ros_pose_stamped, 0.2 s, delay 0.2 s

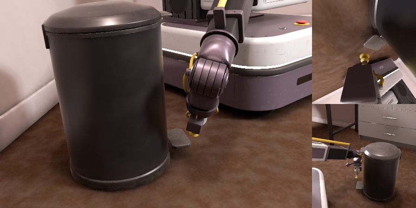R 284 -489 73, -46 19 -87, -77 -57 29, 40. Camera 831 -962 442, -77 52 -37, 58 81 -7
pose: {position: {x: 0.2842, y: -0.4894, z: 0.0734}, orientation: {x: 0.848, y: -0.463, z: -0.258, w: 0.028}}
gripper: {position: 0.0400}

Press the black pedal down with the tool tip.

pose: {position: {x: 0.2751, y: -0.4912, z: 0.0716}, orientation: {x: 0.848, y: -0.463, z: -0.258, w: 0.028}}
